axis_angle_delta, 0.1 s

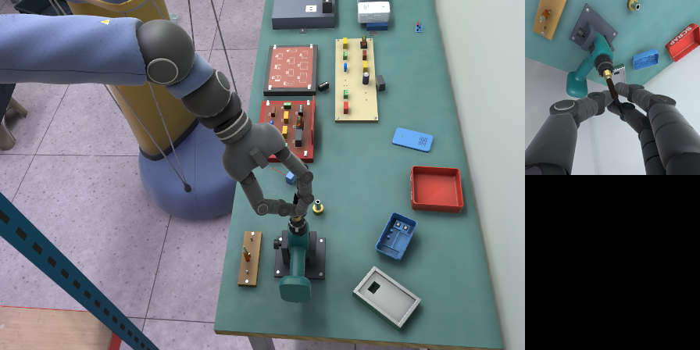R 855 -442 1008, 56 4 -82, 36 89 29, 0, tips 0 -9 175, 15 12 178, -15 2 174. Base. Camera 1122 -799 1712, -41 43 -80, 81 57 -10

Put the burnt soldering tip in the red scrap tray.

position: -0.1 0.1 1.3; thumb: 0.0 2.0 -1.0; index: 0.0 -2.0 -0.9; middle: 0.0 -0.8 -0.4
base: 0.0 0.0 0.0
